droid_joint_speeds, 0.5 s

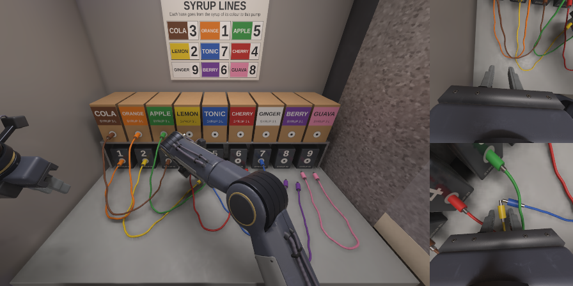R joints -42 59 -4 48 -37 84 86, 576 68 37, 31 -28 -91, -67 -75 0, 30. L joints -29 -21 -23 87 -28 86 -4, 342 387 217, 43 0 -90, 0 -100 0, 30. Torso joints 337. Base. Head 0 31. Camera 62 2 515, 86 0 -52, 0 -100 0

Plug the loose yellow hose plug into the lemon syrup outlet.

[0.02, 0.01, -0.01, 0.05, 0.00, -0.06, 0.02, 0.73, 0.00, 0.00, 0.00, 0.00, 0.00, 0.00, 0.00, 0.73, 0.000, 0.000, 0.000, 0.000, 0.00, 0.00]
